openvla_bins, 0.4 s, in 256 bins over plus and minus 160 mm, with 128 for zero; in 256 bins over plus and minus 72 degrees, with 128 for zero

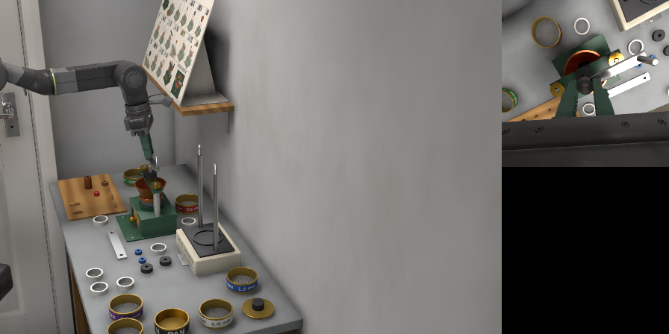R -290 -42 1886, 15 90 41, 0 41 -91, 20. Base. Camera 989, 2 -91 -42

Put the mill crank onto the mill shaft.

127 142 134 128 128 128 1 128 128 128
